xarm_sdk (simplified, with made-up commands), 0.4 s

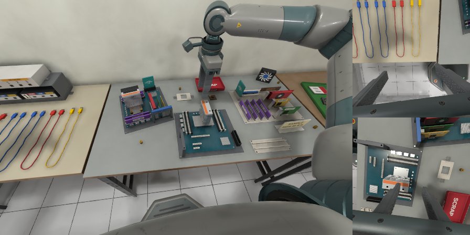R 548 -219 183, 0 0 -100, 100 -8 0, 59. L 426 492 306, 0 0 -100, 3 -100 0, 128. Base. Head -12 52. Camera 127 -14 564, 61 -12 -79, -20 -98 0
right.set_servo_cartesian([548.2, -219.0, 182.6, -179.8, 0.2, 85.5])
right.set_gripper_position(390)
left.set_servo_cartesian([425.8, 491.9, 306.5, -179.8, 0.0, 1.5])
left.set_gripper_position(850)
base.move(0.0, 0.0, 0.0)
head.move(-11.5, 51.7)

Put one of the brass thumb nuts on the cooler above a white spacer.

right.set_servo_cartesian([662.6, -196.6, 182.6, -179.9, 0.3, 87.9])
right.set_gripper_position(171)
left.set_servo_cartesian([426.3, 492.0, 306.2, -179.9, 0.1, 1.5])
